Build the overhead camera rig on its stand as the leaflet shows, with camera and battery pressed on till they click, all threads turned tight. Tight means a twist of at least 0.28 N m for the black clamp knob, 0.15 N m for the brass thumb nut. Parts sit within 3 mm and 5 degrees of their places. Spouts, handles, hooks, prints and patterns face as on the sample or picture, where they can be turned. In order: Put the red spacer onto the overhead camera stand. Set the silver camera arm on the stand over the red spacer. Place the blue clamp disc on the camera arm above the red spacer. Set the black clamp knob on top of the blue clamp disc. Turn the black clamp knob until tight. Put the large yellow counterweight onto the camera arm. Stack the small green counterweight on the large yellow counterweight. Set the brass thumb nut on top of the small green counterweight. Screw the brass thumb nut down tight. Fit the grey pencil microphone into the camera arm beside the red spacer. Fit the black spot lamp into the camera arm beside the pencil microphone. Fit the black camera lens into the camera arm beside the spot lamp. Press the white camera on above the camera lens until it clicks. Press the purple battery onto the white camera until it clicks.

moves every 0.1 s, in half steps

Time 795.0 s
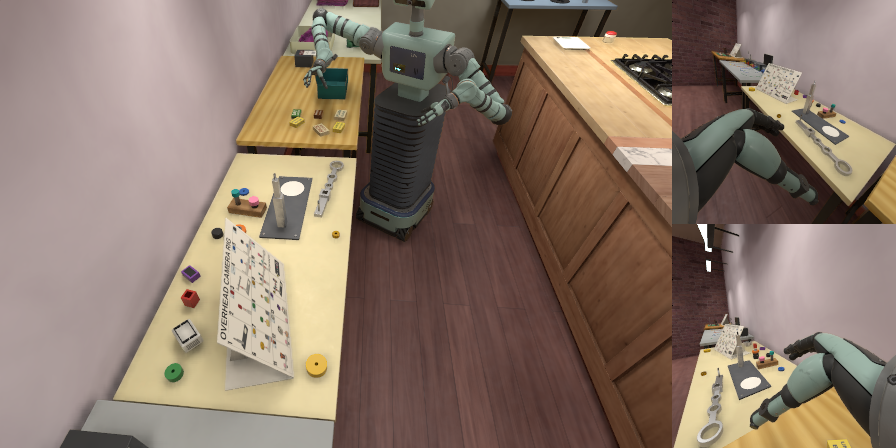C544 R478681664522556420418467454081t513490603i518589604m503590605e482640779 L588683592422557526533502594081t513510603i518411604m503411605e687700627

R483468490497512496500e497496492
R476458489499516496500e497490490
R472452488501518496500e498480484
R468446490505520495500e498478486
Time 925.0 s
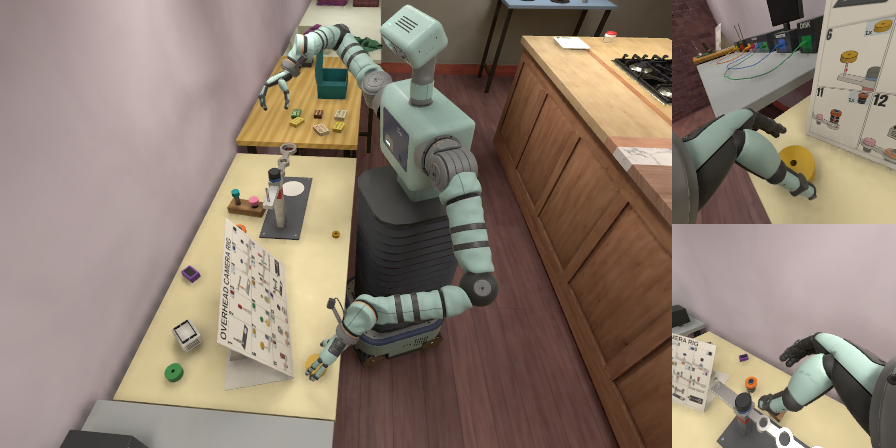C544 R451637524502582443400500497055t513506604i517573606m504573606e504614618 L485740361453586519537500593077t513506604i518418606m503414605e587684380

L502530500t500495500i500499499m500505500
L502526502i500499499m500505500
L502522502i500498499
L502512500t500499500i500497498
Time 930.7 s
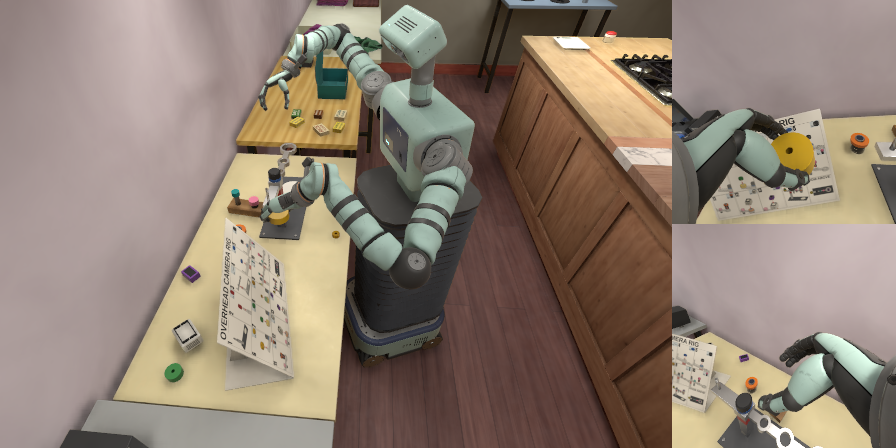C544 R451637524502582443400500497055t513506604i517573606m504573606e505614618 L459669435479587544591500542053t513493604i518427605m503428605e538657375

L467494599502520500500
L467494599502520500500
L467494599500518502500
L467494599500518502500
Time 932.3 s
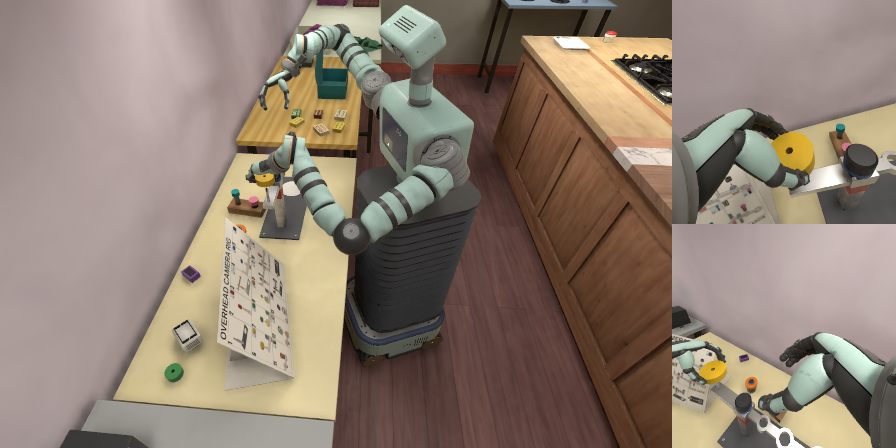C544 R451637525502582442400500497055t513506604i517573606m504573606e505614618 L444673478492587548599500515053t513493604i518427605m503428605e510661402

hold
hold
hold
L504510497
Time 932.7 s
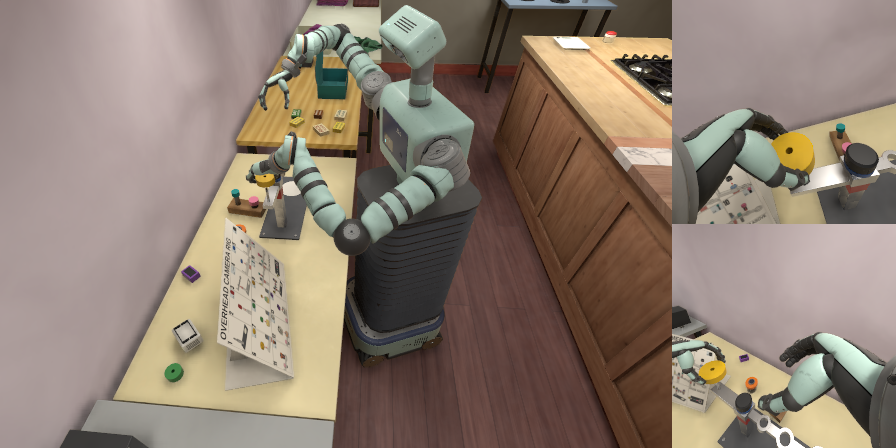C544 R451637525502582442400500497055t513506604i517573606m504573606e505614618 L444673478492587548599500515053t513493604i518427605m503428605e510661402

L503522496498500498500
L503522496
L504516497498500500500
L504512497
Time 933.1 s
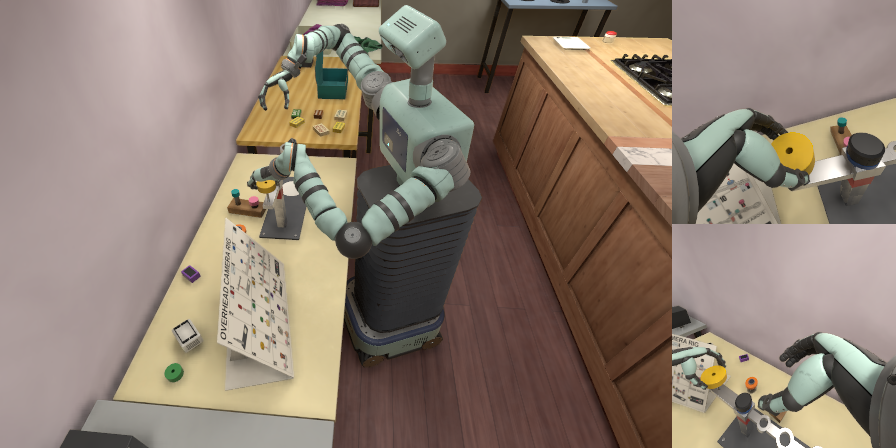C544 R451637525502582442400500497055t513506604i517573606m504573606e505614618 L444679477493588547599500515053t513493604i518427605m503428605e512664402

L504508499
L504504499
hold
hold
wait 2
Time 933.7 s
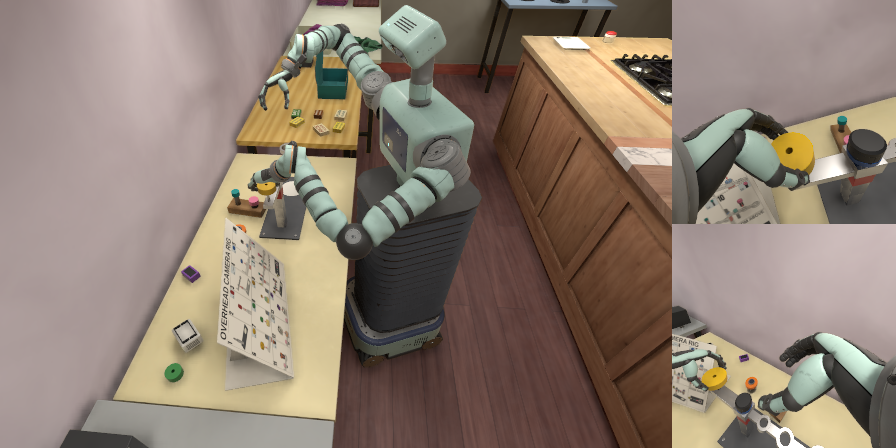C544 R451637525502582442400500497055t513506604i517573606m504573606e505614618 L444680477493588547599500515053t513493604i518427605m503428605e512666402

hold
L504508497
L504522497
L502532498
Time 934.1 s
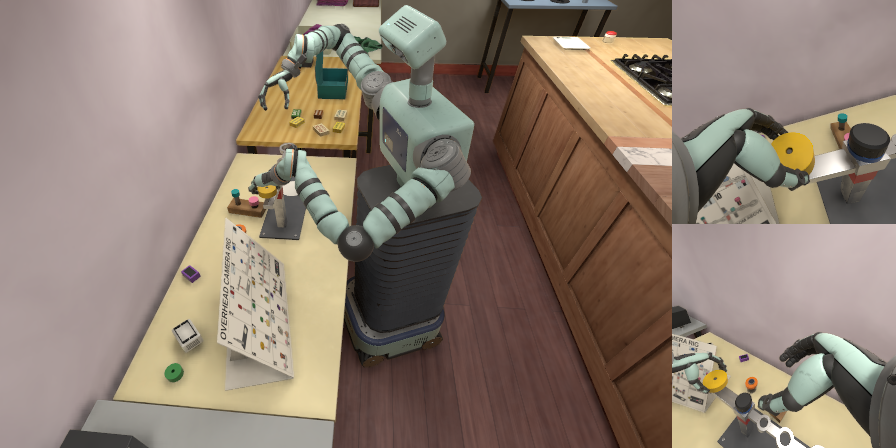C544 R451637525502582442400500497055t513506604i517573606m504573606e505614618 L444684477493588547599500515053t513493604i518427605m503428605e513668402

L502534500
L504530499
L504520497t504480498i499512499
L504512497
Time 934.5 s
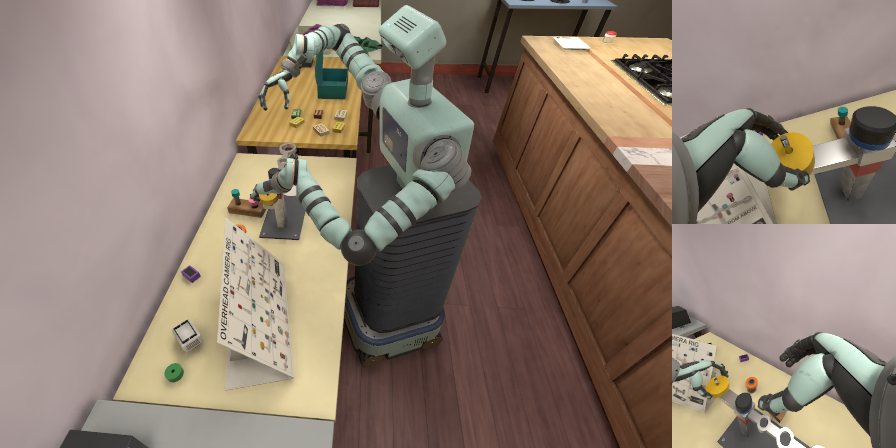C544 R451637525502582442400500497055t513506604i517573606m504573606e505614618 L444691477493588547599500515053t514493605i517427605m503428605e515672403

L504506499
hold
hold
Lt501480498
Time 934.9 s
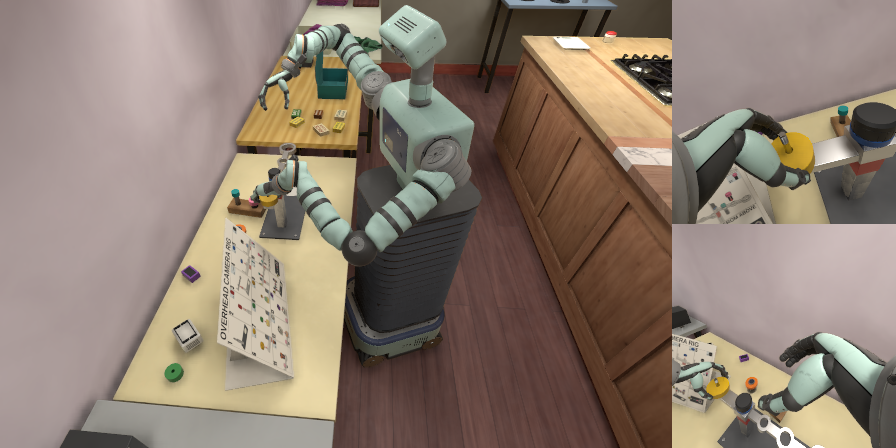C544 R451637525502582442400500497055t513506604i517573606m504573606e505614618 L444692477493588547599500515053t514493605i517427605m503428605e515673403

hold
L502496500t501485499i500510500m501505500
Lt501495500i500503500m500502500
Lt501500500i500499500m500499500
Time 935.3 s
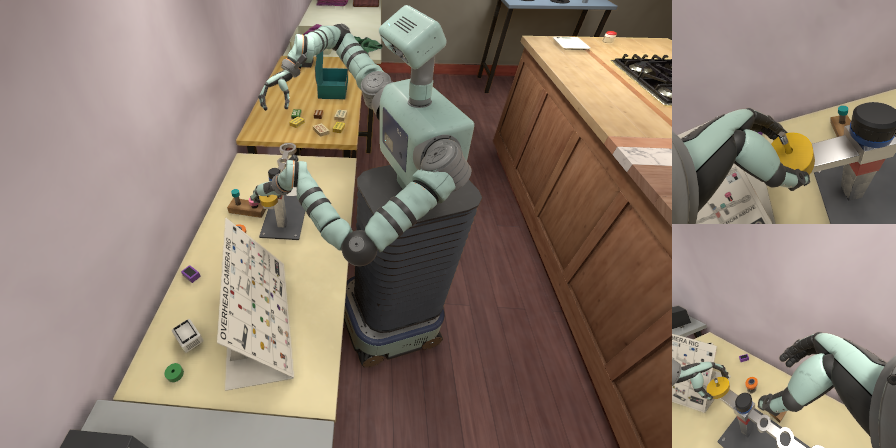C544 R451637525502582442400500497055t513506604i517573606m504573606e505614618 L444693477493588547599500515054t513494605i517427605m503428605e515673403

Lt501501500i500499500m500499500
Lt501501500i500498500m500498500
Lt501502500i500498500m500498500
Lt501506500i500494500m500495500
Lt500509500i500493500m500492500
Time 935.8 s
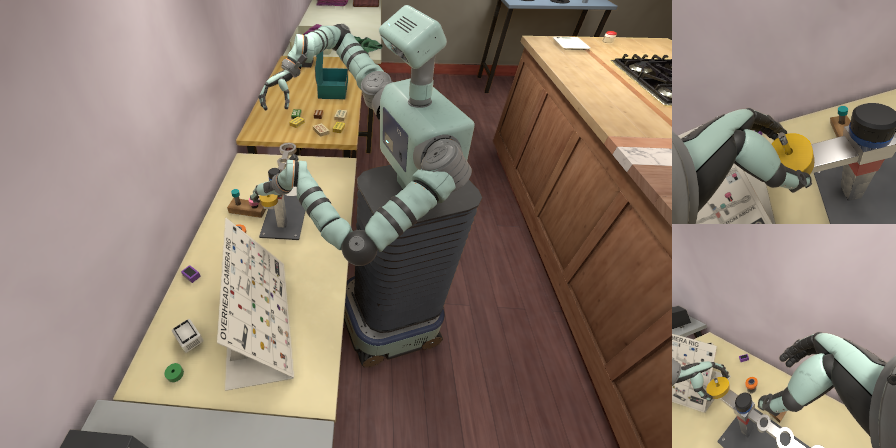C544 R452637525502582442400500497055t513506604i517573606m504573606e505614618 L444692477493588547599500515061t514497605i517423605m503425605e515673403

Lt499507500i501495500
Lt499503500
hold
hold
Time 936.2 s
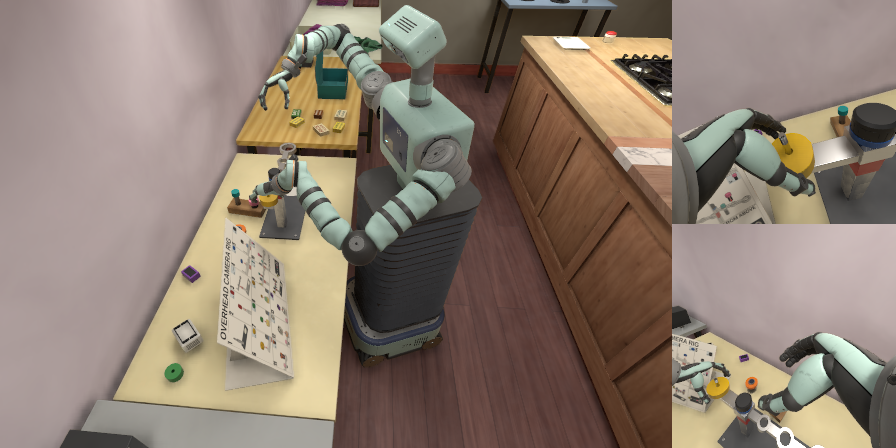C544 R451637525502582442400500497055t513506604i517573606m504573606e505614618 L444692477493588547599500515073t513504605i518418605m503418605e515673403

L504478499
L504456499t500498500i500503500m500502500
L502438498i500502500m500501500
L502426498t500491501i500506501m500503500
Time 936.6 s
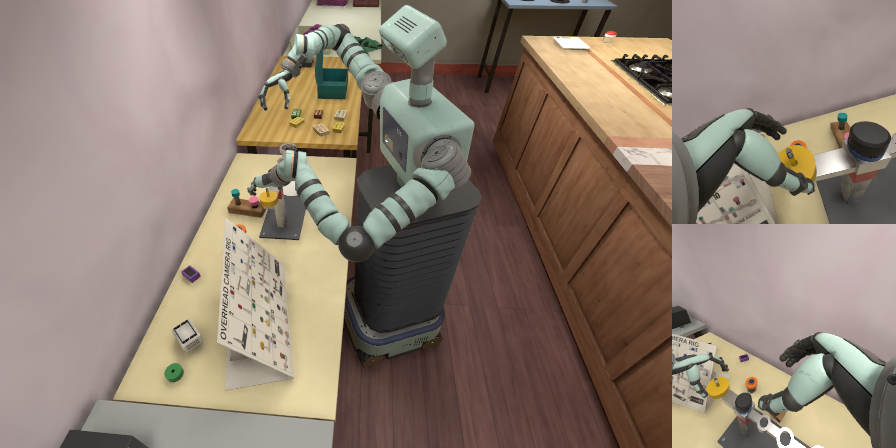C544 R451637525502582442400500497055t513506604i517573606m504573606e505614618 L444682477493588547599500515069t513502605i518421605m503419605e513668403

L504420497t499499500i500501500m501500500
L504424499t500493501i500505501m500503500
L502440500t500501500i500499500m500502500
L502458498t500496500i500502500
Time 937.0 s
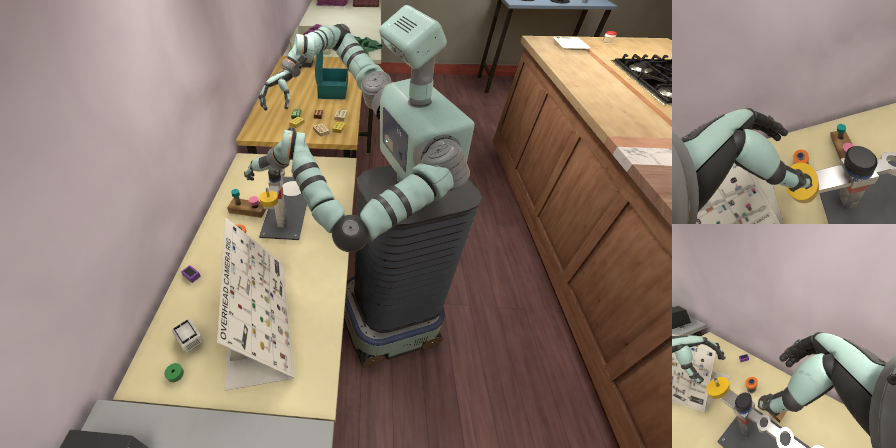C544 R452637525502582442400500497055t513506604i517573606m504573606e505614618 L444668477493588547599500515062t513497605i518424606m503421605e509659402

L502476498t500490500i500506500m500504500
Lt500484500i500511500m500505500
Lt500505499i500496499m500499500
hold
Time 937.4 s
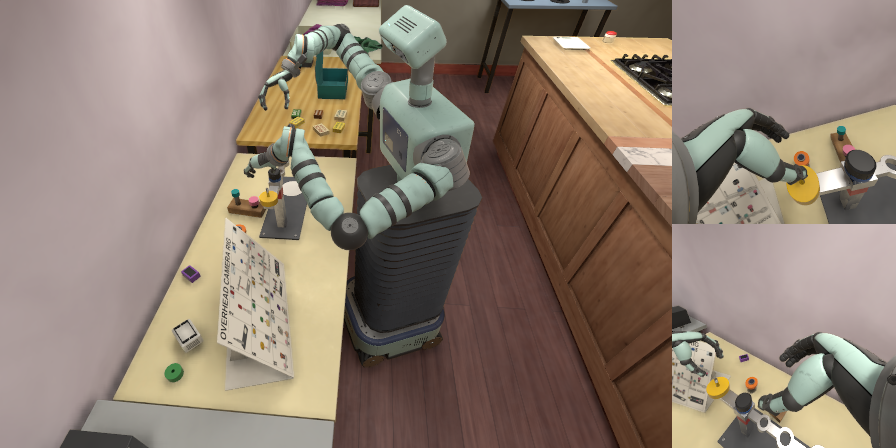C544 R451637525502582442400500497055t513506604i517573606m504573606e505614618 L444667477493588547599500515052t513491605i518427606m503424605e509657402

hold
Li500497500
hold
B499502496
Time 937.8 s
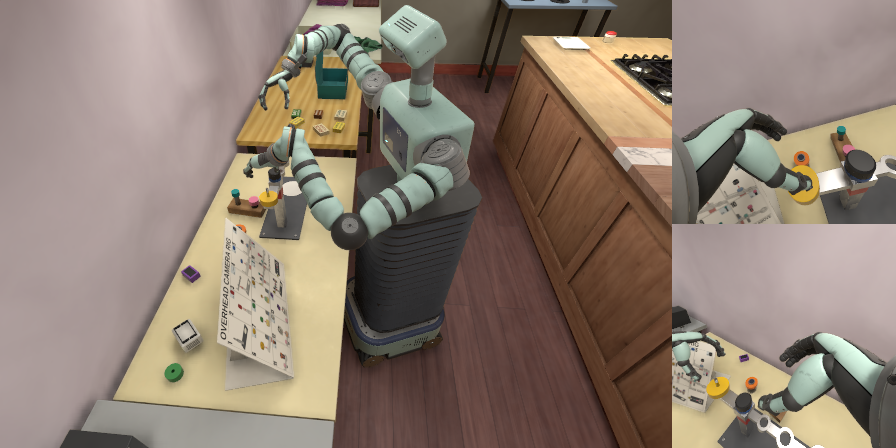C544 R452637525502582442400500497055t513506604i517573606m504573606e505614618 L444667477493588547599500515065t513499604i518422605m503422605e509657402

B498505489
B497509482
B496512475
B494516467
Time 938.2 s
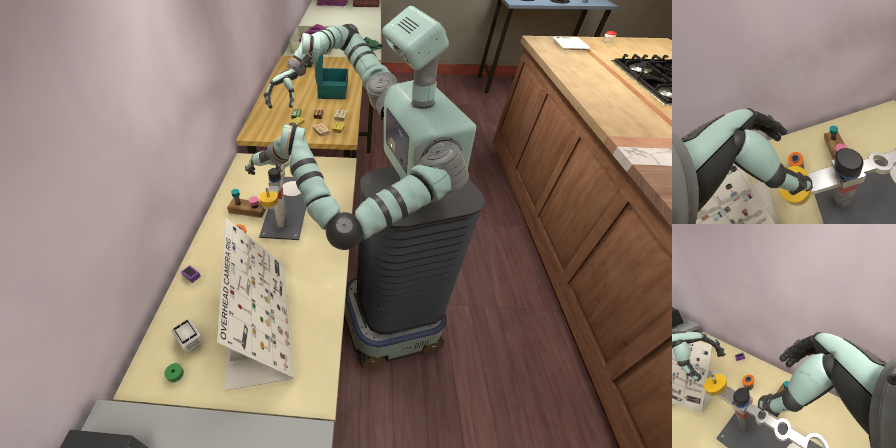C544 R456637528498582442400500504055t513506604i517573606m504573606e513614618 L445667482496588547600500509065t513499604i518422605m503422605e506657402

B493519460
B492522454
B491525448
B490528442
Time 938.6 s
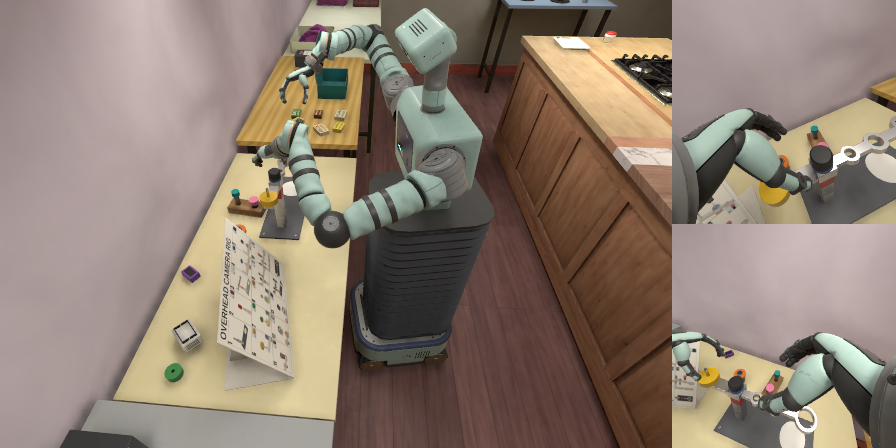C544 R468637536489582443402500519055t513506604i517573606m504573606e536614616 L450667491503588547600500494065t513499604i518422605m503422605e499657403

B490531437
B490533432
B489535428
B488536425
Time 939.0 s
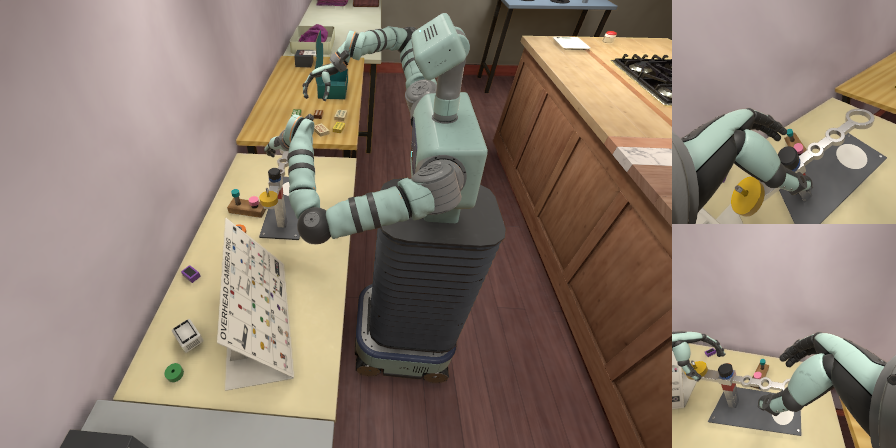C544 R485637543478582447408500539055t513506604i517573606m504573606e568614607 L459667503513588546596500473065t513499604i518422605m503422605e488657407

B488538422
B488539421
B487539419
B487539418
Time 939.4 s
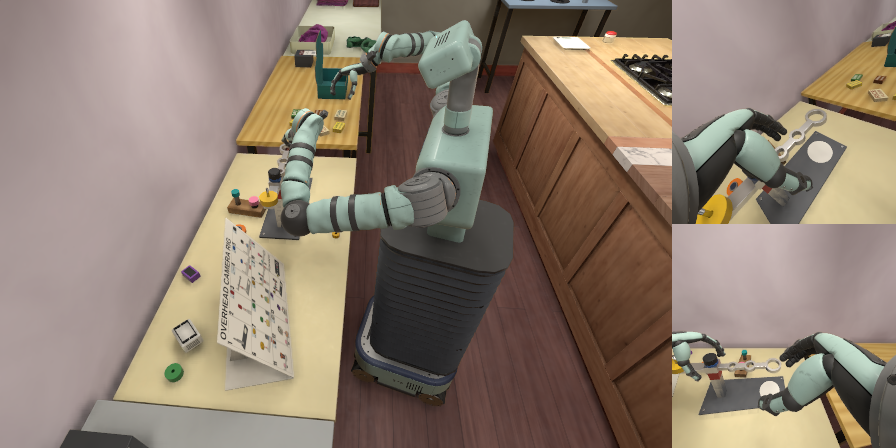C544 R508637546465582454420500560055t513506604i517573606m504573606e603614588 L472667514524588541587500450065t513499604i518422605m503422605e477657414

B488540418
B488540419
B488539420
B488538423
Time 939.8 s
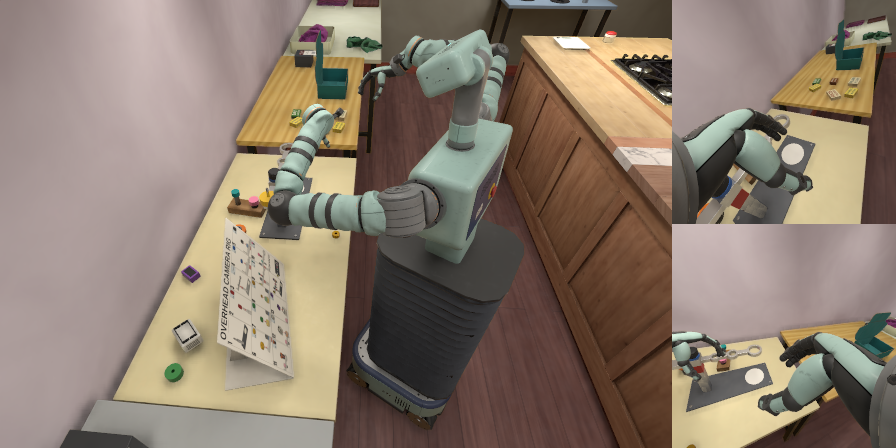C544 R530637544455582464438500578055t513506604i517573606m504573606e633614561 L488667521533588534571500430065t513499604i518422605m503422605e467657423

B488536426
B489534429
B490533433
B490530437
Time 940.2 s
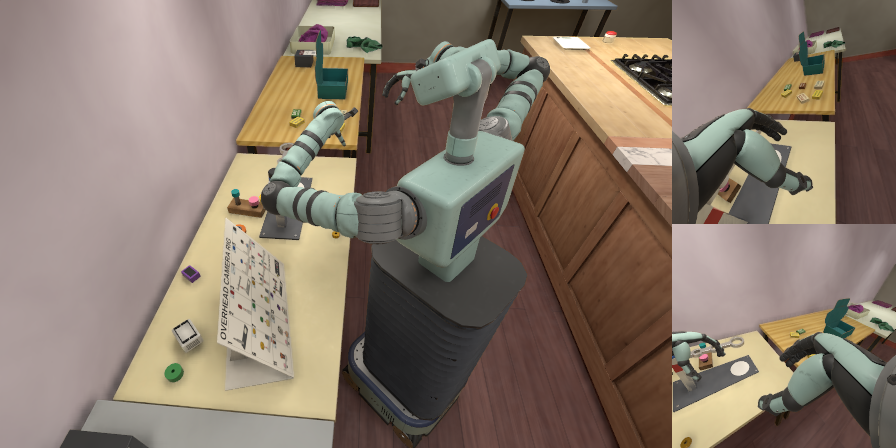C544 R549637537448582475456500590055t513506604i517573606m504573606e653614531 L502667524540588526555500416065t513499604i518422605m503422605e461657433

R498498498 B490527442
B491525449
B493522455
B494519461
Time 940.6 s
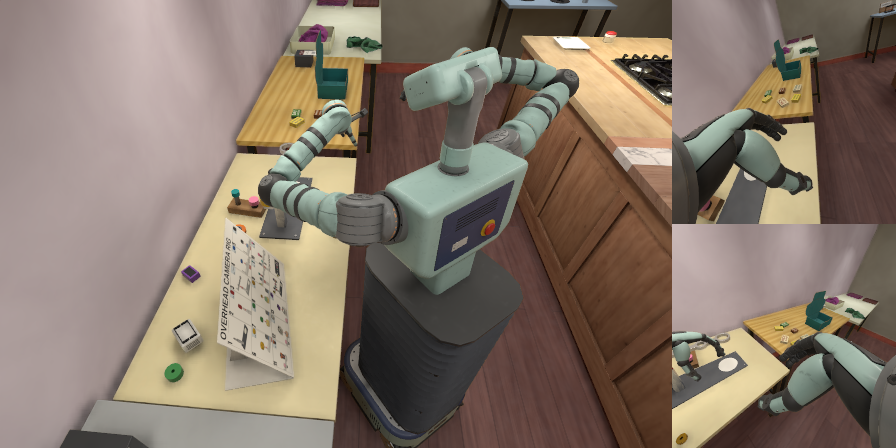C544 R560637530445582483470500596055t513506604i517573606m504573606e664614507 L513667525543588520541500409065t513499604i518422605m503422605e458657442

B494515468
B495512476
B497508483
B499505490
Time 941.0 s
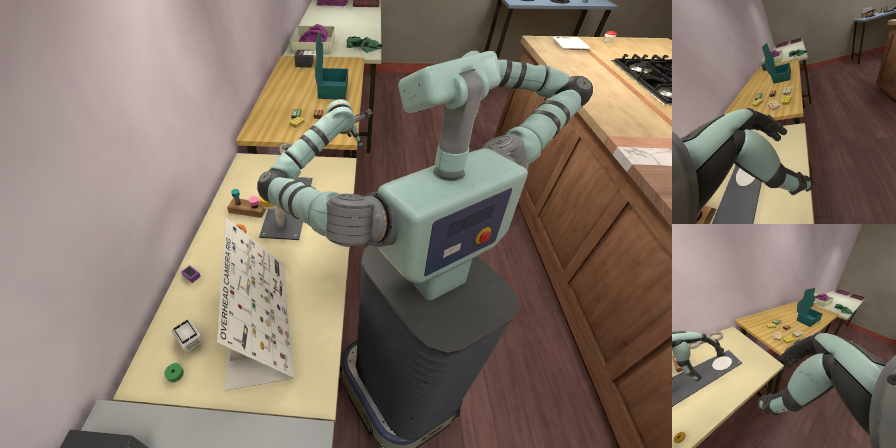C544 R565637526444582487477500597055t513506604i517573606m504573606e667614494 L517667524545588517535500406065t513499604i518422605m503422605e457657446

hold
hold
hold
hold
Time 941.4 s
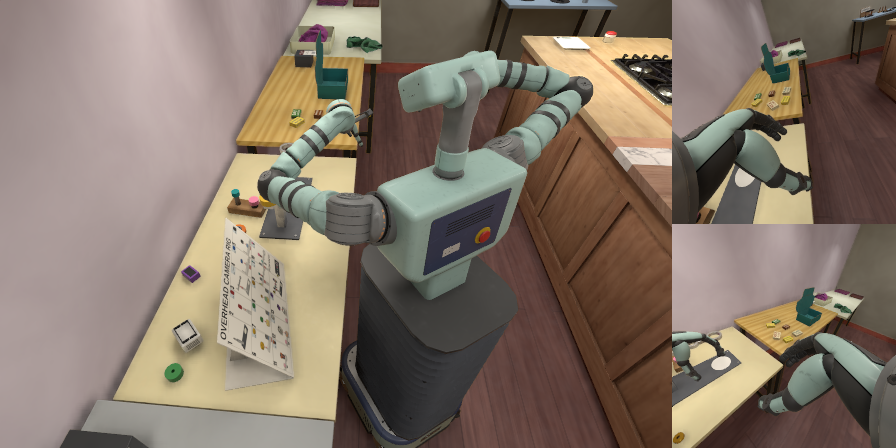C544 R565637527444582487477500597055t513506604i517573606m504573606e667614493 L518667525545588516535500406065t513499604i518422605m503422605e457657446

L499496494
hold
hold
hold
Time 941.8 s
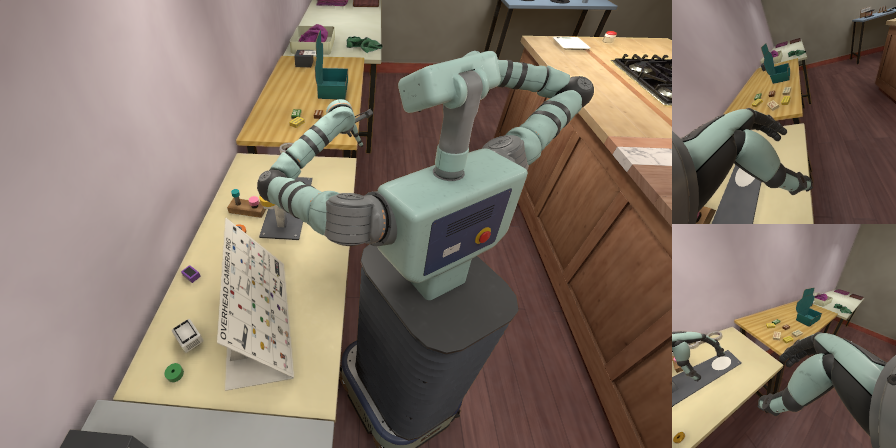C544 R565637527444582487477500597055t513506604i517573606m504573606e667614493 L517667524544588516535500406065t513499604i518422605m503422605e457657446

hold
hold
hold
hold
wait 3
